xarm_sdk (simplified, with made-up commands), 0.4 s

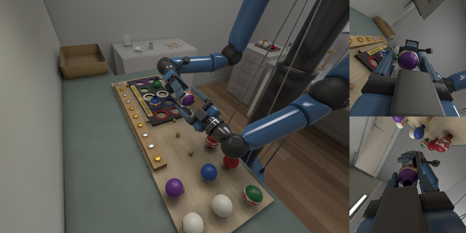R 472 -180 185, 34 94 -10, -69 17 -71, 53. L 475 -174 183, -7 -98 17, -68 17 71, 75. Base. Camera 836 130 511, -53 -53 -66, -74 67 7
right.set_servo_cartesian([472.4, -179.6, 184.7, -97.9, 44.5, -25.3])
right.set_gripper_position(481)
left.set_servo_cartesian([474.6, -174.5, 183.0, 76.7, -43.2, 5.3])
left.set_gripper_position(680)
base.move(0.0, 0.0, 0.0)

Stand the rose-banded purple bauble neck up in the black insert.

right.set_servo_cartesian([467.7, -199.9, 184.5, -100.1, 43.6, -27.3])
right.set_gripper_position(427)
left.set_servo_cartesian([477.2, -160.3, 183.6, 79.7, -43.6, 3.2])
base.move(0.0, 0.2, 0.0)
